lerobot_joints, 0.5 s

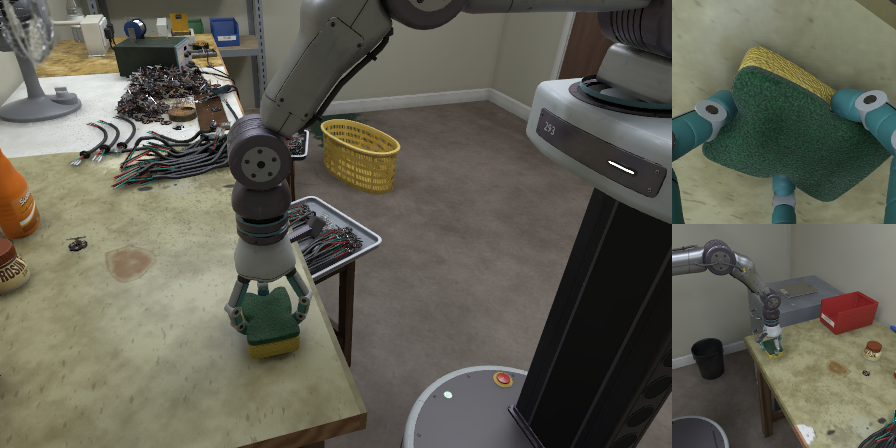R joints 4 78 67 34 -94, 517 -34 24, 2 0 -100, 1 100 0, 58, tips 0 -35 124, 31 18 123, -31 18 123. Torso joints 695. Camera 568 420 454, -25 -80 -54, -96 29 1
{"j1.pos": 4.3, "j2.pos": 77.9, "j3.pos": 66.7, "j4.pos": 34.0, "j5.pos": -93.6, "grip.pos": 49, "thumb_x.pos": 0.0, "thumb_y.pos": -34.6, "thumb_z.pos": 123.6, "index_x.pos": 31.4, "index_y.pos": 18.2, "index_z.pos": 123.3, "middle_x.pos": -31.4, "middle_y.pos": 18.1, "middle_z.pos": 123.3, "t1.pos": 695.0}

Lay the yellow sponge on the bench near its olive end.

{"j1.pos": -0.6, "j2.pos": 71.8, "j3.pos": 73.9, "j4.pos": 32.9, "j5.pos": -88.7, "grip.pos": 36, "thumb_x.pos": 0.0, "thumb_y.pos": -31.3, "thumb_z.pos": 122.6, "index_x.pos": 27.5, "index_y.pos": 15.8, "index_z.pos": 123.0, "middle_x.pos": -27.7, "middle_y.pos": 15.9, "middle_z.pos": 123.0, "t1.pos": 694.9}
